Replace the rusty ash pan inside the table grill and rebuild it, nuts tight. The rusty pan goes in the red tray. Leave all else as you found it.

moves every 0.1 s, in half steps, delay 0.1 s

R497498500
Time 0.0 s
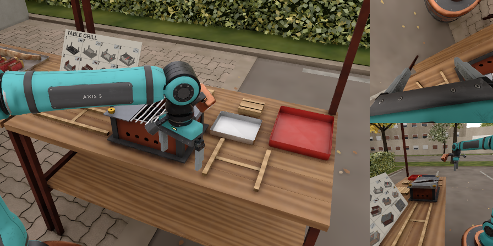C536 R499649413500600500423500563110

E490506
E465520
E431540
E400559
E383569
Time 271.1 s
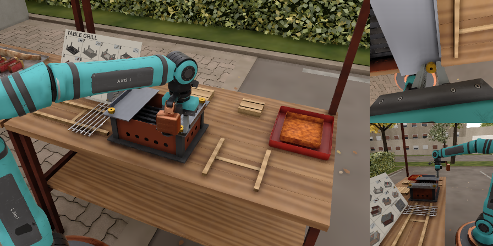C536 R498665467500600500587500450024

R498498501500554500510
R498498501500520500500
hold
hold
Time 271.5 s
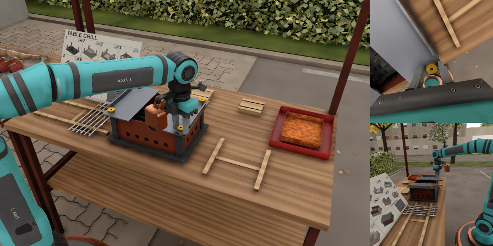C536 R498665467500600500572500431034

R499496499500490500500
R499496499500450500500
R499498499500406500500
R499498498500372500500
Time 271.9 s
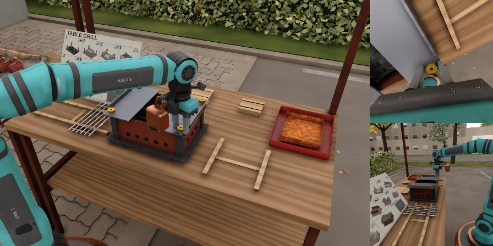C536 R498665467500600500584500446034

R497498499500356500500
R497498499500352500500
R498498500500352500500
R498498500500352500500
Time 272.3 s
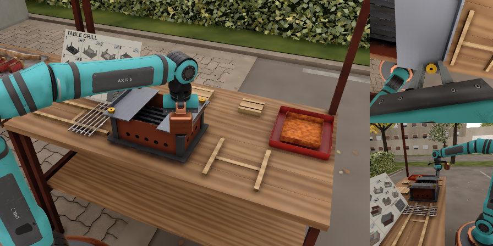C536 R498665467500600500598501522034

R498498500500352498500
R498498499501352498500
R497498498501352498500
R499496499500352500500
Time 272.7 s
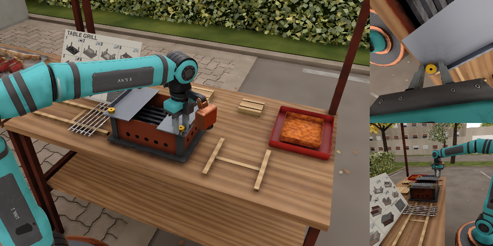C536 R498665467500600500551500586034

R499498498500350500500
R497496499500350500500
R498498498502350500500
R498498498502352500500
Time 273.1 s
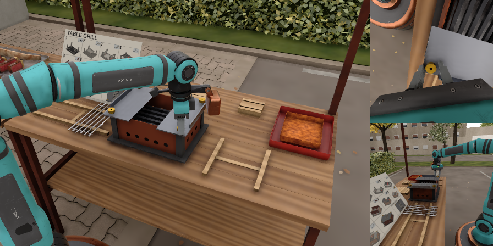C536 R498665467500600500472500596034

R498498499502352501500
R498498499500352500500
R498498499500352500500
R499498498500352500500
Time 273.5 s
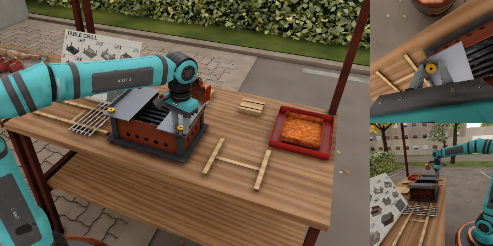C536 R498665467500600500411500546034

R499498498500352500500
R498498499500352500500
R498498500500352500500
R498496500500352500500
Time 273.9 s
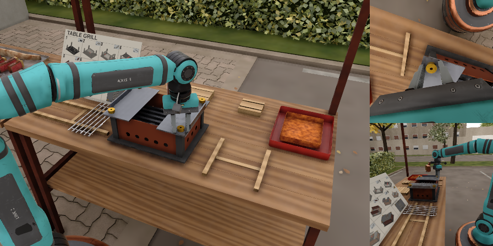C536 R498665467500600500406500467034

R498498499499356502500
R498498499499392502500
R499498499499436501466
hold
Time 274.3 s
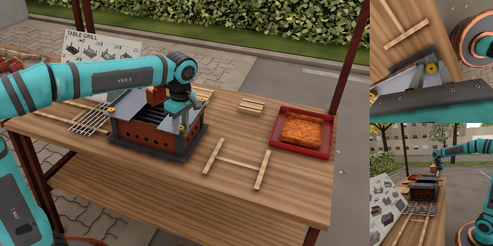C536 R498665467500600500445500417025

hold
hold
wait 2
R500498500500546500500
R500498500500592500500
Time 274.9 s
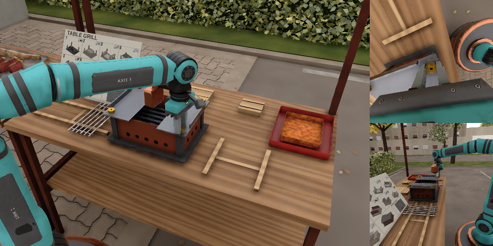C536 R498665467500600500447500415025

R500498500500632500500
R499498499500648500500
R498498499500652500500
R498498499500654500500
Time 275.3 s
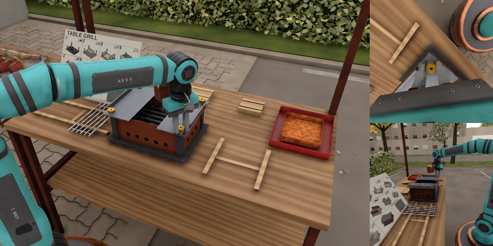C536 R498665467500600500406500466025

R498498500500652500500
R498498500500650500500
R498498498500650500500
R497498499500650500500
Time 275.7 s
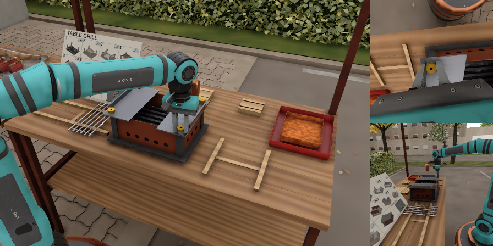C536 R498665467500600500411500546025

R497498499500652500500
R497498500500652500500
R497498501500652500500
R498498499500652500500
